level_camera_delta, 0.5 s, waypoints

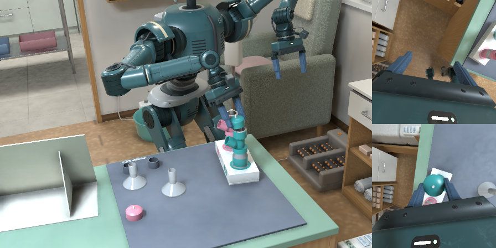R 118 681 1322, 35 88 -31, -78 9 -63, 48. L 351 653 1628, 13 95 -28, -90 -1 -44, 104. Base. Camera 1673, -3 46 89, 100 6 0

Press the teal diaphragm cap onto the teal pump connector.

R507512499500500498490 L500500500 B500500500
